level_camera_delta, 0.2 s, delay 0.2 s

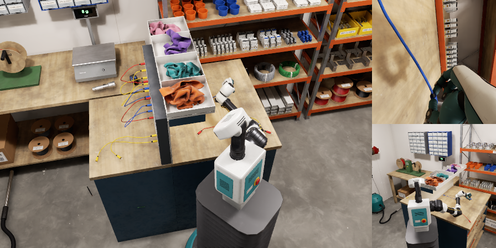R 265 1618 1808, 57 72 38, -47 -8 88, 1, tips 18 35 106, 19 58 108, 7 43 66, -9 40 59, -21 40 53. Base. Camera 1691, -2 73 68, 100 3 0

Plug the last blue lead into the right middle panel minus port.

R466385503498471510499t502517489i503482487m500501497r499502497l500502498 B500500500
